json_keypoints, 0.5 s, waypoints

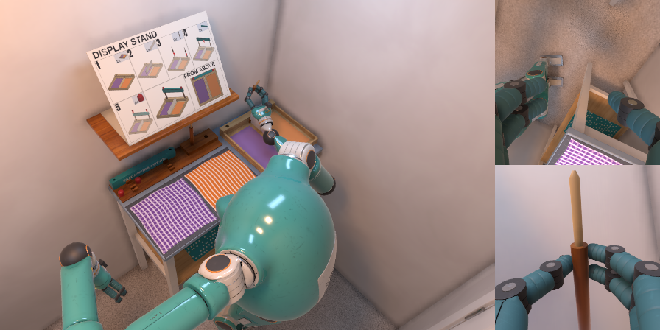R 339 -640 233, 69 -63 36, -64 -76 -11, 10, tips 0 -11 145, 12 16 146, -12 16 146. L 362 343 147, -14 -6 -99, 99 -1 -14, 60, tips 0 39 146, 12 -38 146, -12 -38 146. Base. Camera -100 565 1270, 21 -60 -77, -90 -42 8
{"right": {"points": [256.1, -564.1, 190.1, 348.3, -628.5, 234.5, 329.2, -651.2, 231.3], "thumb": [0.0, -11.1, 145.2], "index": [11.5, 15.5, 146.4], "middle": [-11.5, 16.0, 146.3]}, "left": {"points": [379.0, 349.6, 265.7, 401.7, 342.4, 141.5, 322.5, 343.4, 152.7], "thumb": [0.0, 39.1, 145.6], "index": [11.5, -38.0, 146.4], "middle": [-11.5, -38.0, 146.4]}, "base": [0.0, 0.0, 0.000]}

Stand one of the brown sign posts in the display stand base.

{"right": {"points": [273.0, -639.6, 192.3, 322.7, -749.0, 200.8, 303.9, -755.8, 199.8], "thumb": [0.0, 6.0, 137.1], "index": [11.5, 0.4, 140.4], "middle": [-11.5, 2.0, 141.0]}, "left": {"points": [378.9, 349.2, 266.2, 402.1, 342.0, 141.9, 322.3, 343.0, 153.2], "thumb": [0.0, 39.4, 145.6], "index": [11.5, -38.4, 146.5], "middle": [-11.5, -38.4, 146.5]}, "base": [0.0, -0.1, 0.000]}
